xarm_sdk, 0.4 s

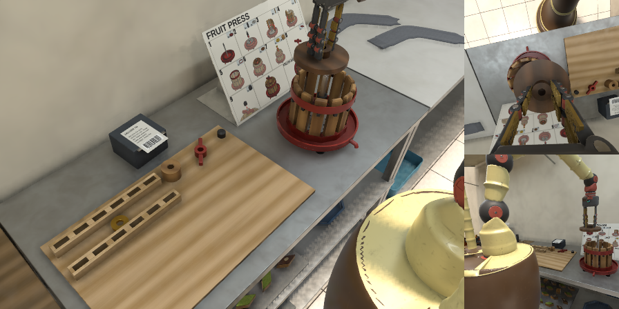R 569 -243 315, -1 1 -100, 2 100 1, 42. Base. Camera -13 509 884, 54 -43 -72, -61 -79 1
arm.set_servo_cartesian([569.0, -242.7, 315.3, 179.5, -0.5, 178.7])
arm.set_gripper_position(271)
base.move(0.0, 0.0, 0.0)

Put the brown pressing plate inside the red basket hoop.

arm.set_servo_cartesian([578.8, -294.0, 298.8, 179.7, -0.2, 178.7])
arm.set_gripper_position(209)
base.move(0.0, 0.1, 0.0)
